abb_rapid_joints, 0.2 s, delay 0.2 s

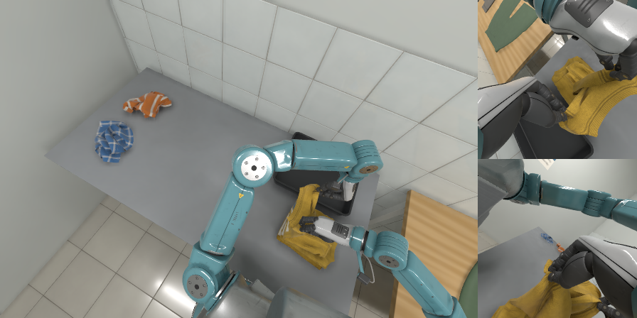R joints 99 22 -68 111 105 -50 -14, 396 100 1011, -7 41 -91, -15 90 42, 0, tips 13 36 124, 21 48 125, 6 51 126. L joints 142 19 -114 77 -51 84 150, 533 119 1026, -9 51 -86, -14 85 51, 0, tips 15 -38 125, 22 -50 125, 4 -48 124. Torso joints 169. Base. Camera 134 213 1692, 41 25 -88, 63 -77 7
T_ROB_R: MoveAbsJ [99.1,22.4,-67.7,111.0,105.5,-50.1,-14.3], vmax, fine, tool0;
T_ROB_R: g_MoveTo 0.0;
T_ROB_R: Set_thumb [13.5,36.3,124.2];
T_ROB_R: Set_index [21.2,48.3,125.0];
T_ROB_R: Set_middle [5.7,51.4,125.7];
T_ROB_L: MoveAbsJ [142.5,18.5,-114.1,77.0,-50.6,83.8,150.1], vmax, fine, tool0;
T_ROB_L: g_MoveTo 0.0;
T_ROB_L: Set_thumb [15.0,-38.1,124.7];
T_ROB_L: Set_index [21.7,-49.5,125.4];
T_ROB_L: Set_middle [3.6,-48.4,124.1];
Set_torso [169.1];
Set_base [0.0,0.0,0.0];

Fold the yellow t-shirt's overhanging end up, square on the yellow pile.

T_ROB_R: MoveAbsJ [93.6,27.3,-66.5,114.1,106.3,-48.7,-19.2], vmax, fine, tool0;
T_ROB_R: Set_thumb [20.0,74.4,103.8];
T_ROB_R: Set_index [18.2,24.1,111.3];
T_ROB_R: Set_middle [4.9,37.0,117.3];
T_ROB_L: MoveAbsJ [140.0,11.9,-115.4,73.1,-51.9,84.2,151.6], vmax, fine, tool0;
T_ROB_L: Set_thumb [20.5,-77.4,103.3];
T_ROB_L: Set_index [17.6,-22.8,110.4];
T_ROB_L: Set_middle [5.2,-37.9,117.7];
Set_base [0.0,0.1,0.0];
